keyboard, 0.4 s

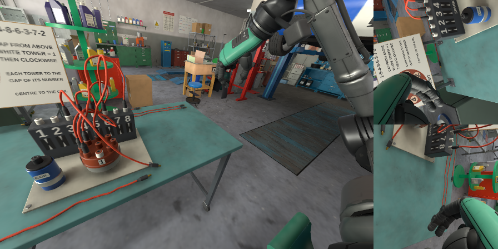R 156 86 407, 39 80 46, -92 30 25, 24, tips 15 27 125, 24 66 125, 7 66 125, -10 41 66, -21 39 59. L -504 89 52, -77 64 -3, -17 -25 -95, 24, tips 15 -27 125, 24 -66 125, 7 -66 125, -10 -40 66, -21 -39 60. Base. Head -30 22. Camera 1234, 6 54 84, 99 -11 0

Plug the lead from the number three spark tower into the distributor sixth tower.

R> x1 L> x1 B 8 -114 4.9
